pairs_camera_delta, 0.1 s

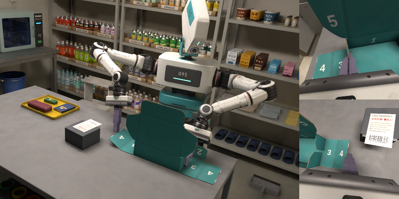R -163 148 1411, -7 99 -12, -87 -1 49, 0. L 149 272 1241, -43 83 -35, -86 -26 44, 3. Base. Camera 718, 9 -92 -37

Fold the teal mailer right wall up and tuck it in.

R: position x=+9 y=-6 z=-9 rotation rx=-4.9 ry=+2.8 rz=-8.1 grip=+1 | L: position x=-1 y=+13 z=+6 rotation rx=+1.3 ry=+0.4 rz=-0.5 grip=+1 | base forward=+0 left=+0 turn_left=+0.0
